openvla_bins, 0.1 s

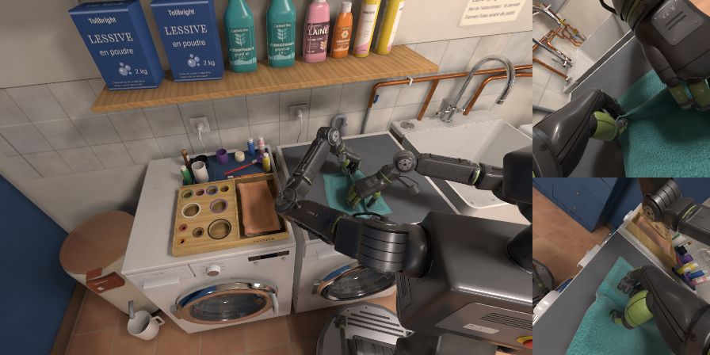R 363 108 943, 4 69 72, -99 15 -9, 42, tips 15 19 124, 21 76 125, 4 76 125, -13 73 122, -28 75 109. L 336 -19 1031, 5 70 71, -99 15 -8, 0, tips 17 -46 121, 20 -61 126, 4 -58 124, -12 -54 122, -28 -57 110. Base. Camera 788, -5 -70 -72

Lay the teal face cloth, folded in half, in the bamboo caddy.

128 128 128 128 128 128 71 128 129 127 128 127 128 128 127 127 128 127 128 128 127 128 128 128 128 128 128 128 0 128 128 128 128 128 128 128 128 128 128 128 128 128 128 128 128 128 128
